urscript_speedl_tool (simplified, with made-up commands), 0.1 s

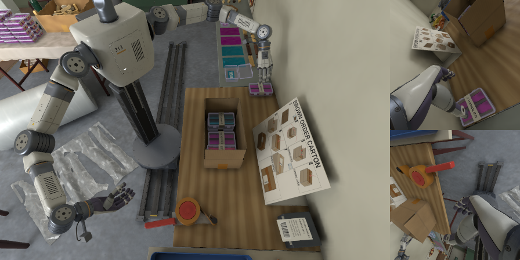R -308 747 227, 68 2 73, 8 99 -10, 70, tips 15 4 124, 21 89 125, 4 89 125, -12 90 122, -27 89 109. L 346 747 892, 12 99 4, 4 -5 100, 96, tips 15 9 124, 21 -102 125, 4 -103 125, -13 -102 122, -28 -101 104. Base. Camera 1719, -4 82 56, 100 5 0

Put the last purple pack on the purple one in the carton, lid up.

right: speedl(in_tool([0.000, 0.000, 0.000, 0.00, 0.00, 0.00]), a=5)
right: rq_move(69)
right: set_thumb([0.000, 0.000, 0.000])
right: set_index([0.000, 0.000, 0.000])
right: set_middle([0.000, 0.000, 0.000])
right: set_ring([0.000, 0.000, 0.000])
right: set_little([0.000, 0.000, 0.000])
left: speedl(in_tool([-0.054, 0.101, 0.164, 0.10, 0.05, -0.01]), a=5)
left: rq_move(0)
left: set_thumb([0.000, 0.000, 0.000])
left: set_index([0.000, 0.000, 0.000])
left: set_middle([0.000, 0.000, 0.000])
left: set_ring([0.000, 0.000, 0.000])
left: set_little([0.000, 0.000, 0.000])
set_base([0.000, 0.000, 0.00])
